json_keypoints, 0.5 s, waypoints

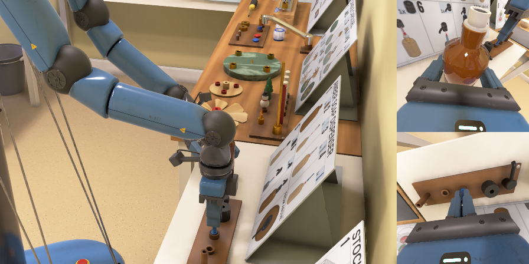R 559 -273 60, 0 0 -100, 10 99 0, 8. L 552 -30 62, 62 -71 -34, -75 -66 0, 80. Base. Camera 627 -1214 831, -10 86 -51, 99 12 1
{"right": {"points": [558.4, -272.6, 179.8, 557.3, -286.6, 59.9, 560.1, -259.0, 59.8]}, "left": {"points": [478.1, 55.0, 103.0, 514.7, -62.9, 62.2, 590.0, 3.0, 62.2]}, "base": [0.0, 0.0, 0.000]}

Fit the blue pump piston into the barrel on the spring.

{"right": {"points": [559.0, -263.1, 274.0, 558.0, -276.3, 154.0, 560.7, -250.3, 154.0]}, "left": {"points": [478.3, 54.7, 103.0, 518.7, -59.9, 62.2, 586.5, -0.5, 62.2]}, "base": [-0.1, 0.1, 0.000]}
